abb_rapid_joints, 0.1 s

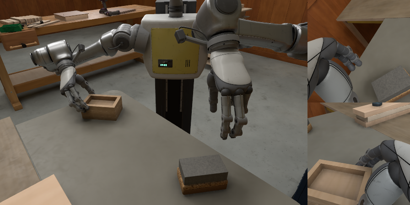R joints -11 66 28 128 -91 66 -138, 424 -318 53, 5 61 -79, 100 -8 0, 80, tips 11 3 134, 26 99 136, 7 99 135, -11 46 60. L joints 89 46 -61 106 63 -100 86, 691 95 174, 1 0 -100, -97 -23 -1, 79, tips 11 -3 134, 26 -98 136, 7 -98 135, -11 -43 71. Torso joints 621. Camera 1089 -10 455, -85 -9 -52, -8 100 -3
T_ROB_R: MoveAbsJ [-10.9,66.1,28.1,127.5,-90.7,66.5,-138.1], vmax, fine, tool0;
T_ROB_R: g_MoveTo 79.7;
T_ROB_R: Set_thumb [10.8,3.1,133.9];
T_ROB_R: Set_index [25.9,99.0,135.6];
T_ROB_R: Set_middle [7.3,99.0,135.2];
T_ROB_R: Set_ring [-10.7,46.3,60.0];
T_ROB_L: MoveAbsJ [89.2,46.2,-61.1,106.1,62.9,-100.1,85.9], vmax, fine, tool0;
T_ROB_L: g_MoveTo 78.7;
T_ROB_L: Set_thumb [10.9,-3.4,133.6];
T_ROB_L: Set_index [26.0,-98.3,135.5];
T_ROB_L: Set_middle [6.9,-98.2,135.4];
T_ROB_L: Set_ring [-11.1,-43.1,71.3];
Set_torso [621.1];

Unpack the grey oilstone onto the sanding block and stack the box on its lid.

T_ROB_R: MoveAbsJ [-11.0,66.0,28.0,127.5,-90.8,66.4,-138.3], vmax, fine, tool0;
T_ROB_R: g_MoveTo 80.3;
T_ROB_R: Set_thumb [10.8,2.3,133.9];
T_ROB_R: Set_index [25.8,99.8,135.6];
T_ROB_R: Set_middle [7.4,99.9,135.2];
T_ROB_R: Set_ring [-10.7,45.5,60.6];
T_ROB_L: g_MoveTo 95.0;
T_ROB_L: Set_thumb [9.3,5.8,133.6];
T_ROB_L: Set_index [26.0,-107.6,135.6];
T_ROB_L: Set_middle [6.9,-107.5,135.4];
T_ROB_L: Set_ring [-11.1,-43.4,71.0];
